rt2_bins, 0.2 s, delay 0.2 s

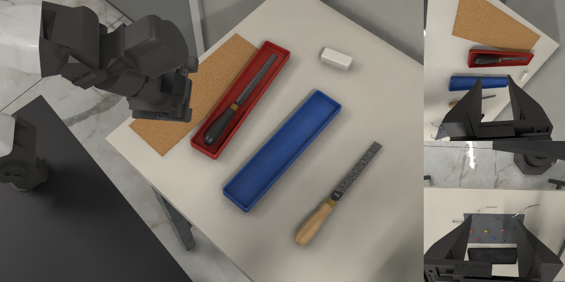R 286 -416 180, -1 2 -100, -2 100 2, 75. L 311 202 163, 51 -4 -86, 71 59 39, 44. Camera 135 -204 824, 24 39 -89, 76 -64 -7

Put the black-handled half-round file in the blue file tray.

0 128 128 128 128 128 128 0 136 123 121 104 138 181 133
